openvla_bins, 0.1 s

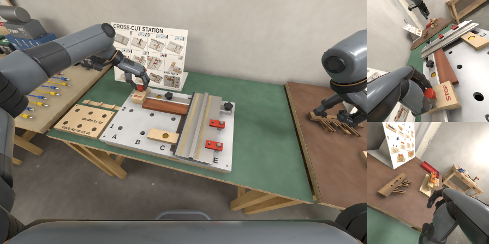R 469 -9 449, 0 61 79, 92 30 -24, 22, tips 17 20 108, 26 73 109, 6 44 75, -13 40 67. L -204 -166 669, 3 60 80, -100 6 -1, 20, tips 18 -28 123, 25 -66 125, 6 -62 125, -14 -43 56. Base. Head 0 53. Camera 547, 0 -60 -80

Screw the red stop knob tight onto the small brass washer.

128 128 128 128 128 128 59 128 128 128 128 128 128 128 128 128 128 128 128 128 128 128 128 128 128 51 128 130 128 128 127 127 128 126 128 128 128 128 128 128 128 128 128
